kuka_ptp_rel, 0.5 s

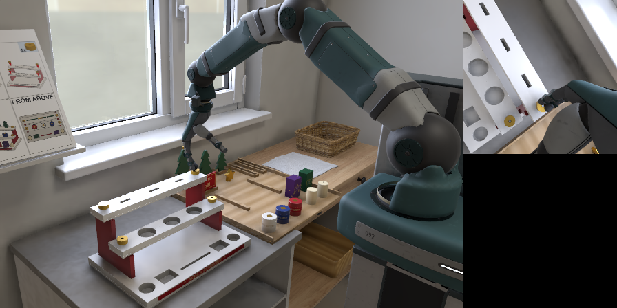R joints 95 49 73 57 -23, 13 -568 1027, -19 55 -81, 24 -77 -58, 96, tips 15 -12 123, 25 105 124, 7 104 125. Torso joints 740. Base. Camera 763 197 1439, -70 -63 -35, -68 73 3

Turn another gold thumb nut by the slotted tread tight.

PTP_REL {A1 -1.22, A2 -2.05, A3 3.91, A4 -1.82, A5 61.98}
SET_index({index_x -0.9, index_y -0.6, index_z 0.4})
SET_middle({middle_x -0.3, middle_y 1.0, middle_z -0.5})
